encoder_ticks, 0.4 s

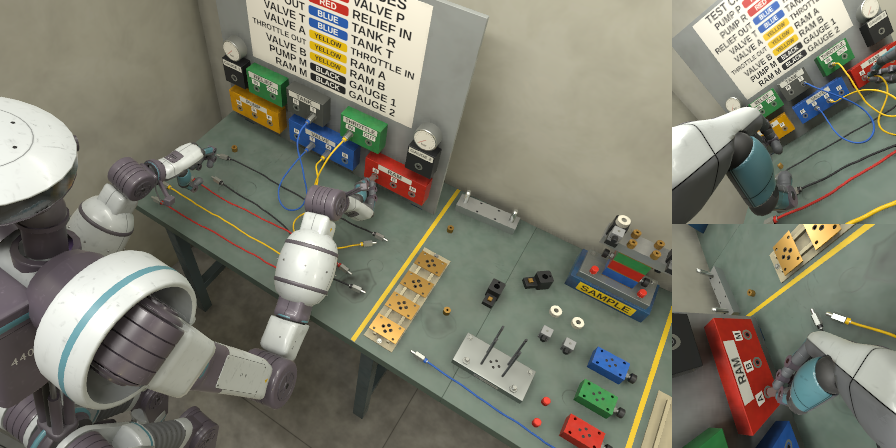R joints 37 10 -12 104 0 -72 159, 824 -183 902, 92 33 -20, -1 -49 -87, 0, tips 23 51 152, 34 64 155, 8 62 152. L joints 12 11 -4 140 0 -69 12, 567 197 947, 43 0 -90, -90 0 -43, 18, tips 24 -31 134, 25 -85 135, 9 -54 93. Torso joints 499. Base. Camera -67 -651 2067, 50 32 -80, 56 -83 2
2468,2160,1908,3229,2051,1224,3857,0,23,51,152,34,64,155,8,62,152,2187,2178,2001,3646,2046,1258,2187,18,24,-31,134,25,-85,135,9,-54,93,499,0,0,2048

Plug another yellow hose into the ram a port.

2497,2170,1845,3198,1932,1201,3840,0,22,54,151,33,61,153,9,64,153,2188,2178,2001,3642,2047,1259,2187,19,24,-31,134,25,-84,135,9,-54,92,499,0,0,2048
